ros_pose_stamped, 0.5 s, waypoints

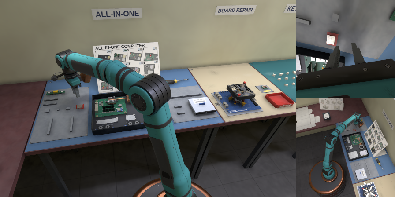R 589 547 77, 0 -1 -100, 81 58 -1, 32. Camera -293 213 786, 75 -8 -65, -7 -100 3
pose: {position: {x: 0.5893, y: 0.5473, z: 0.0768}, orientation: {x: 0.456, y: 0.890, z: -0.005, w: 0.000}}
gripper: {position: 0.0320}

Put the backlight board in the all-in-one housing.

pose: {position: {x: 0.6836, y: 0.7060, z: 0.0592}, orientation: {x: 0.650, y: 0.760, z: -0.004, w: 0.000}}
